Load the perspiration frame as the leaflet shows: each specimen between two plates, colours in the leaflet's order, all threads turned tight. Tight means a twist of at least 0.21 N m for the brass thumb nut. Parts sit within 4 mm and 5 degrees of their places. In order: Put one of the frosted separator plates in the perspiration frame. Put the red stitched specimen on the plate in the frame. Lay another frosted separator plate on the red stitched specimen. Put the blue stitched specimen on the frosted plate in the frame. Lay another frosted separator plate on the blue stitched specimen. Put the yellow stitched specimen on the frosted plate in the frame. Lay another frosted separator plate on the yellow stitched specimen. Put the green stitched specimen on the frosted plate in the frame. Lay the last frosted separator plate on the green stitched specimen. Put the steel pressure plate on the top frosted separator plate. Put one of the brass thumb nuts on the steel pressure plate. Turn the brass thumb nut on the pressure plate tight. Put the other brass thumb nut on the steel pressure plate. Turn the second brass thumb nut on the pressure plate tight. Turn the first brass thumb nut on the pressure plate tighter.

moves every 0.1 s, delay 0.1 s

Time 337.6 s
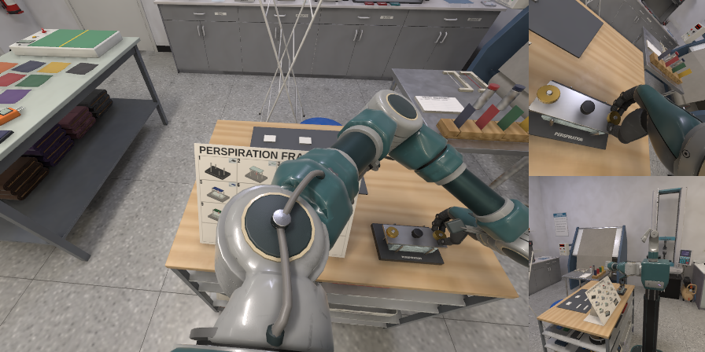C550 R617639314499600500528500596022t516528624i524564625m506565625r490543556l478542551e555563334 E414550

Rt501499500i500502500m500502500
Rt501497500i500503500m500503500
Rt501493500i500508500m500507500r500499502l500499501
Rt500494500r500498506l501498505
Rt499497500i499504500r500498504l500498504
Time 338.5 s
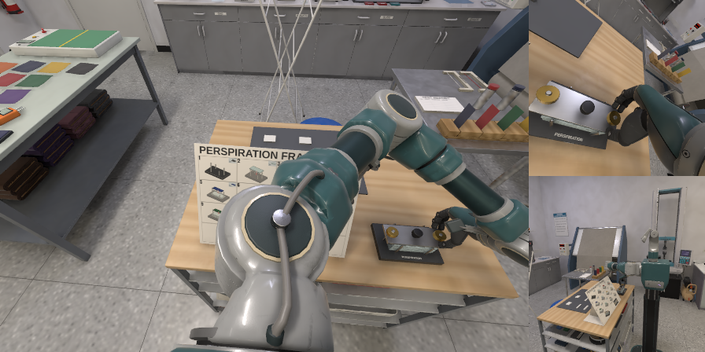C550 R617639314499600500528500596039t515520624i524573625m506573625r490540564l479539558e555563334 E414550

Rl500500501
hold
R499493500500501499500t500494500i500506500m500506500
R499482501500502499500t500489500i500512500m500512500
R499473498501503497500t500484500i500516500m500516500
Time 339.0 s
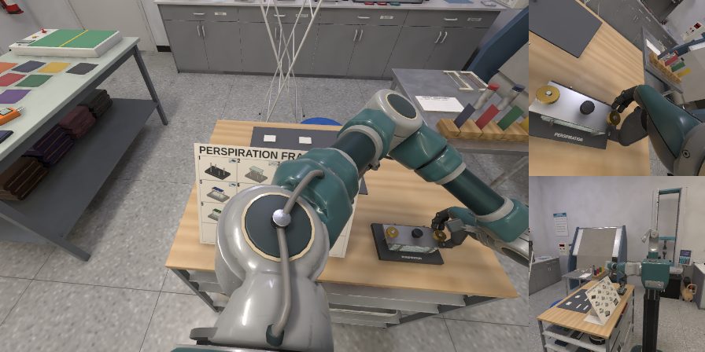C550 R617637314500600500529500596044t515517624i524576626m506576625r490540566l478539559e554561335 E414550

R497469492502506495500t500482500i500518500m500517500
R496469486504508492500m500512500
R494471481505510490500
R493472477505511489500
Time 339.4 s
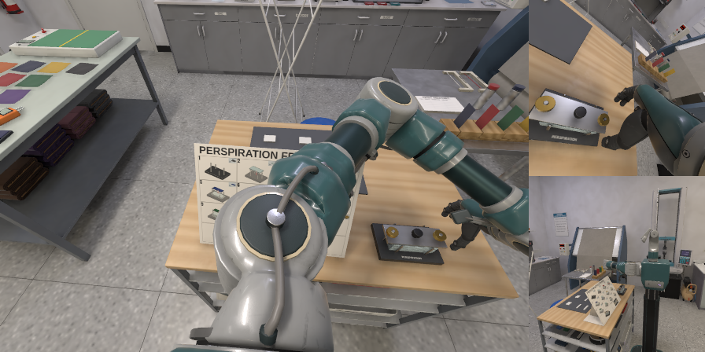C550 R617625310509600504538493592082t515498625i524595626m506595625r490540566l478539559e551557337 E414550

R492470476505511488500
R492473479505511489500
R493480485505511490500
R495488491504509492500
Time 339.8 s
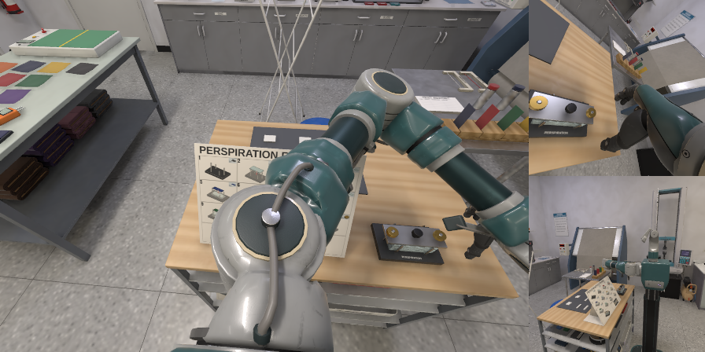C550 R615615303524597507549481585084t515497624i524596626m506596625r490540566l478539559e549555339 E414550

R497492494503507494500
R498495497502504496500
R498497498501502497500
R498499498500501499500
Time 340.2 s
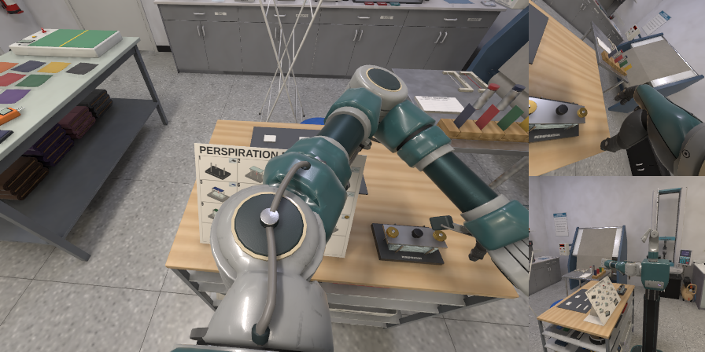C550 R615611300534594509555472579084t515497624i524596626m506596625r490540566l478539559e547555341 E414550

hold
hold
hold
hold
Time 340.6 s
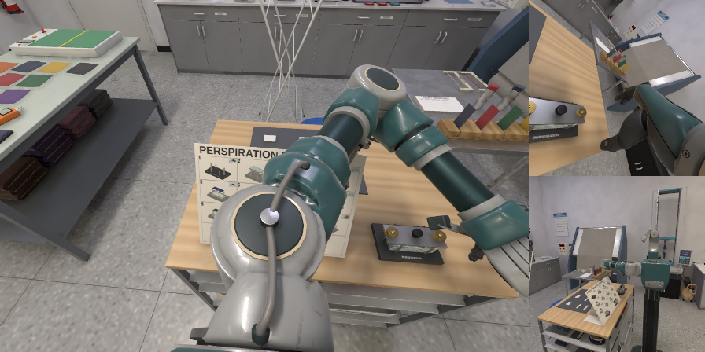C550 R614611300535593508556472578084t515497624i524596626m506596625r490540566l478539559e547555341 E414550

hold
hold
hold
hold
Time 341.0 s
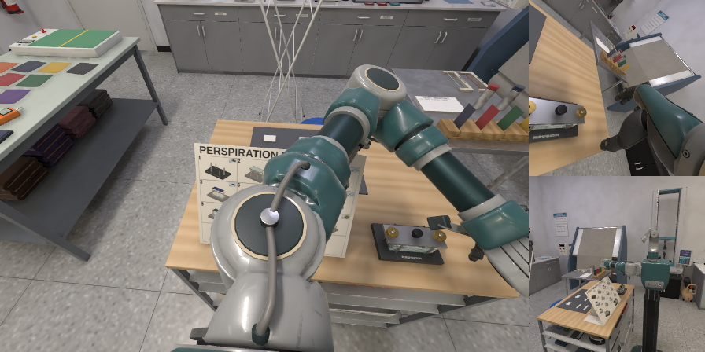C550 R614611300535593508556472578084t515497624i524596626m506596625r490540566l478539559e547555341 E414550

hold
hold
hold
hold
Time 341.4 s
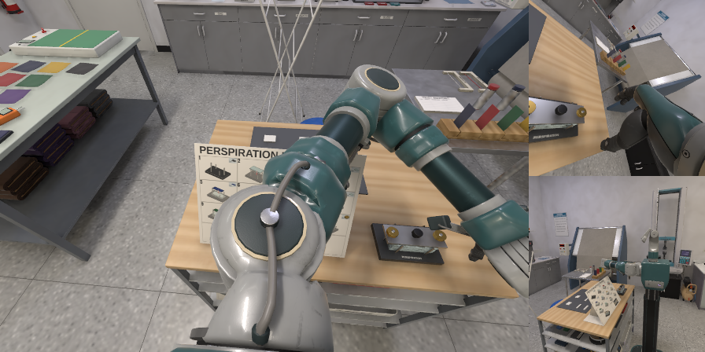C550 R614611300535593508556472578084t515497624i524596626m506596625r490540566l478539559e547555341 E414550

done
